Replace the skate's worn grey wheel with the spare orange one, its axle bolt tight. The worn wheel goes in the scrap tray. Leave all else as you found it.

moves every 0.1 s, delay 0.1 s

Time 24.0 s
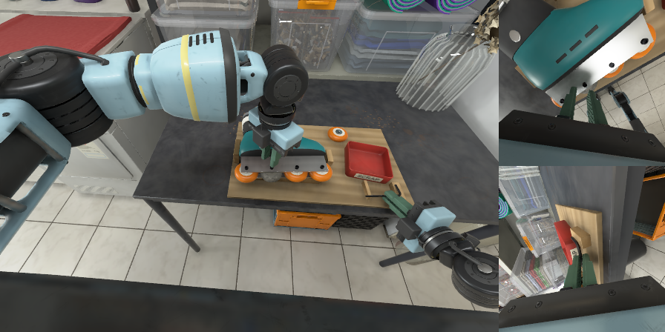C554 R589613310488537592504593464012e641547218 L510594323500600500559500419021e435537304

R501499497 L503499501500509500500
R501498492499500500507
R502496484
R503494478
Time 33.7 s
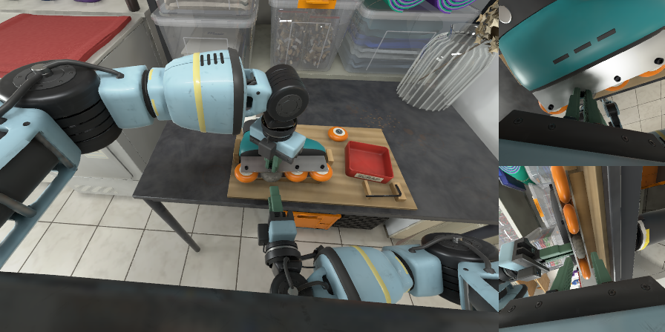C554 R513606308498514599501599486034e590595264 L511601323500600500579500438009e437540304

L500500500499443500500e500500500
L500500500499443500500
L500500500500443501500e501498500
L500500500500443501500
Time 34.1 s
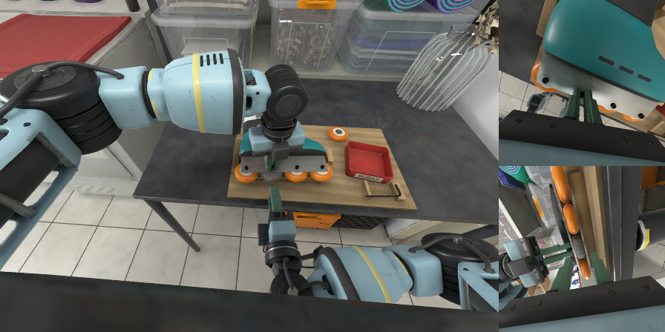C554 R513607308498514599501599486034e590595264 L511602323500600500595500530009e436541304

L500500500500443500500
L500500500499442500500e500499500
L500500500499442500500
L500500500500443501500
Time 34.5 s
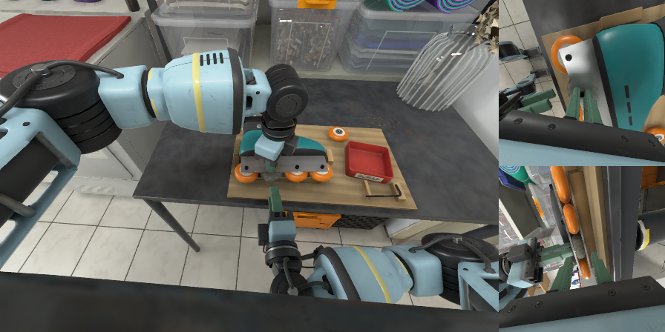C554 R513606308498514599501599486034e590595264 L511601323500600500540500592009e437540304

L500500500500443501500e501499500
L501500500500443500500
L501500500500443500500
L500500500500443500500e500500500
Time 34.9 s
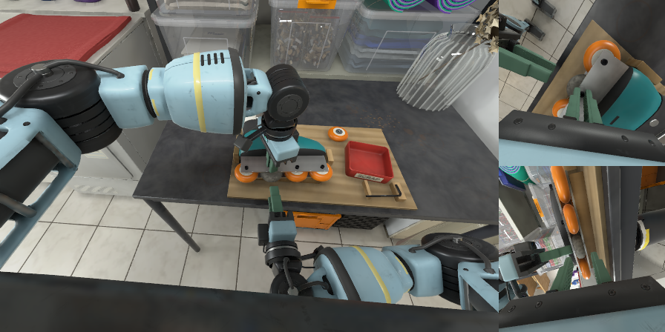C554 R513606308498514599501599486034e590595264 L511601323500600500457500590009e437540304

L500500500500443500500
L500501500500443500500e500499500
L500501500500443500500
L500501500499443500500
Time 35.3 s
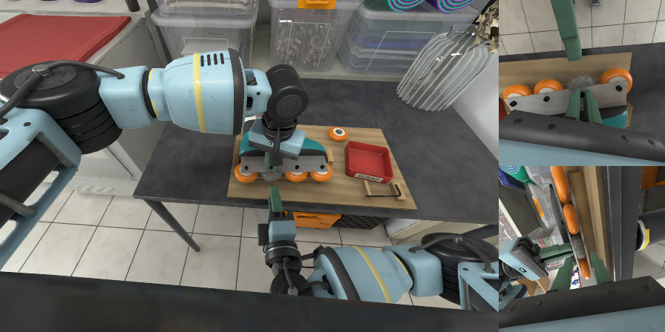C554 R513607308498514599501599486034e590595264 L511601323500600500404500527009e437541304

L500501500499443500500e499500500
L500501500500443500500
L500501500500443501500
L500501500500443500500e500500500
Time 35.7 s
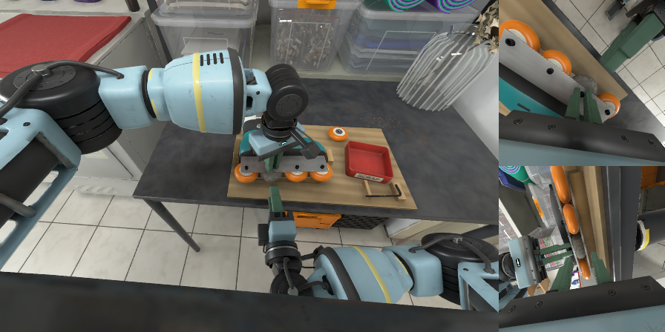C554 R513606308498514599501599486034e590595264 L511601323500600500416500445009e437541304

L500501500500442500500
L500501500500443500500e500499500
L500501500500458500500
L500501500499480500500
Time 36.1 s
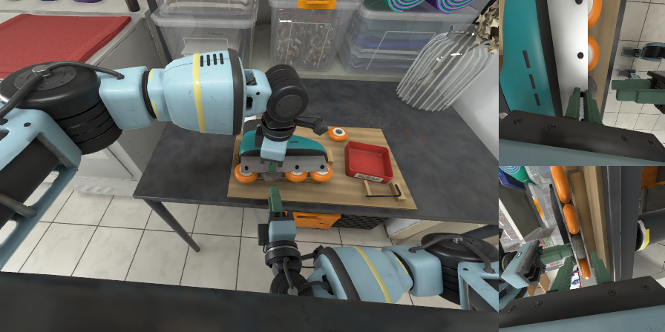C554 R513607308498514599501599486034e590595264 L511601323500600500484500401009e437541304

hold
hold
L500501500500501500510
hold
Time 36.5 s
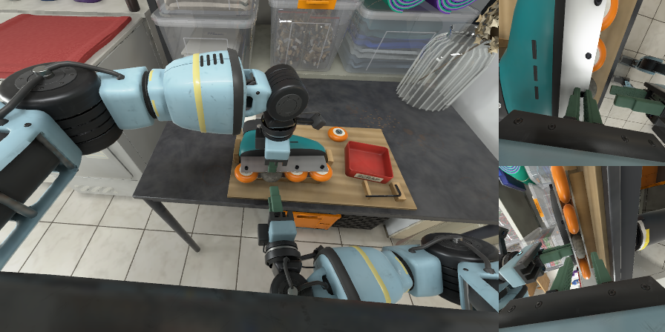C554 R513607308498514599501599486034e590595264 L511601323500600500494500400009e437541304

hold
hold
L500500500500506500500
L500500500500526500500
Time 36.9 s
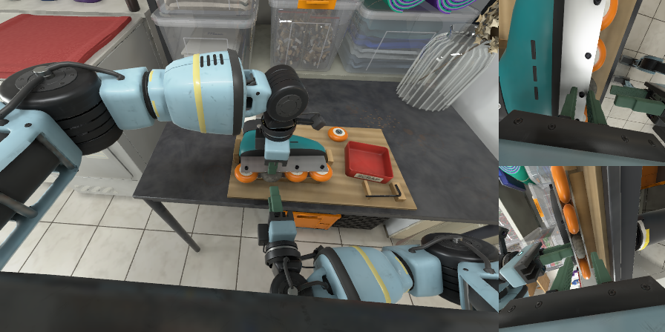C554 R513607308498514599501599486034e590595264 L511602323500600500492500400019e437541304

L500500500501546500500e500498500
L500500500501555500500
L500500500500557500500
L500500500500557500500e500499500
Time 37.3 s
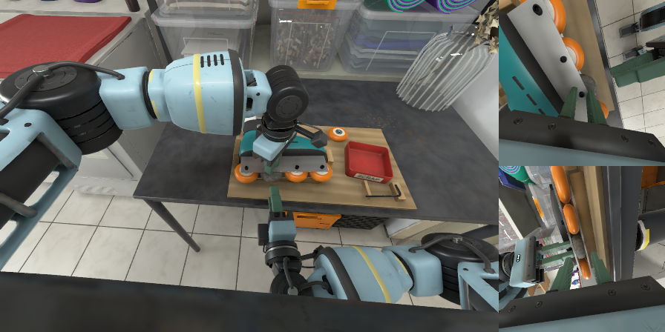C554 R513607308498514599501599486034e590595264 L511602323500600500432500427019e437541304

L500500500500558500500
L500500500500558500500
L500500500500557500500e500499500
L500500500500557500500
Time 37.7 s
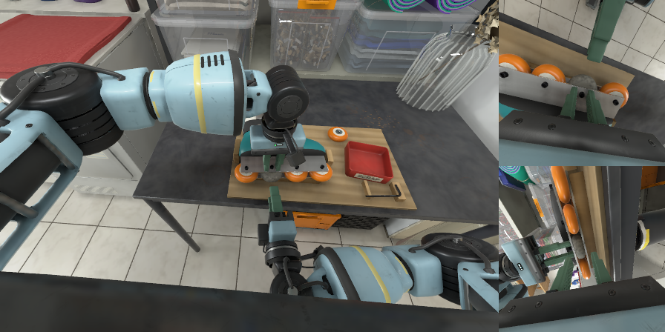C554 R513607308498514599501599486034e590595264 L511602323500600500400500504019e437541304

L500500500500557499500
L500500500500557499500e501499501
L500500500500557500500
L501500500500557500500
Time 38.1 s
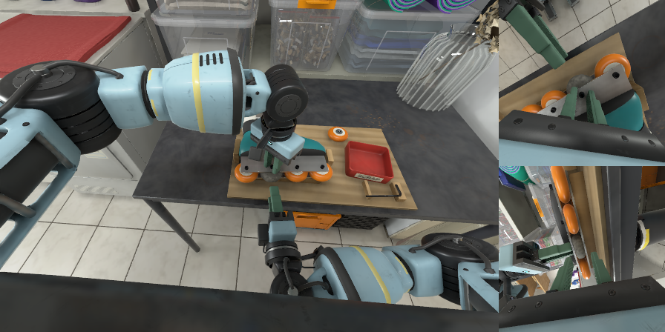C554 R513606308498514599501599486034e590594264 L511601323500600500437500578019e436540304

L500500500500557500500e502499500
L500500500501557500500
L500500500501557499500
L500500500500558500500e501499500
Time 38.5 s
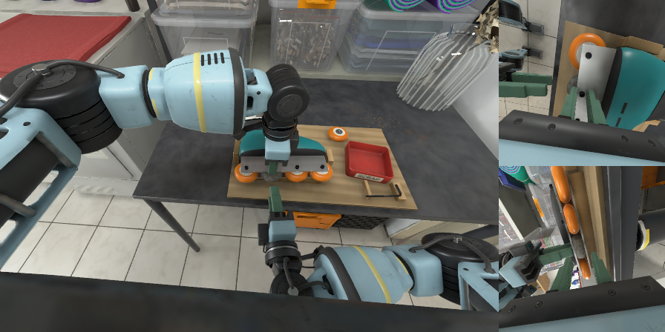C554 R513606308498514599501599486034e590595264 L512601323500600500518500598019e437540304

L500500501500557500500
L500500500500557500500
L499500500500557500500e499499500
L500500500500557499500
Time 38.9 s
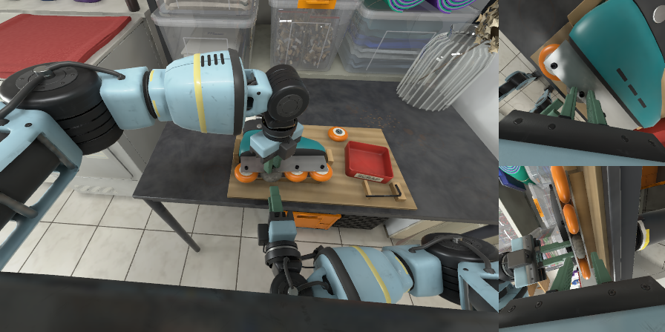C554 R513606308498514599501599486034e590595264 L511601323500600500586500551019e437541304

L500500500500558499500e499498500
L500500500500557500500
L500500500501557500500
L500501500500557499500e499499500
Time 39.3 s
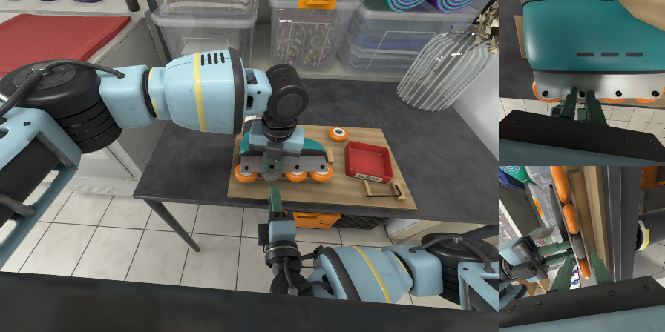C554 R513606308498514599501599486034e590595264 L511601323500600500595500469019e437540304

L500500500500557499500
L500500501500556500500
L500500500500538500500
L501500500500515500481
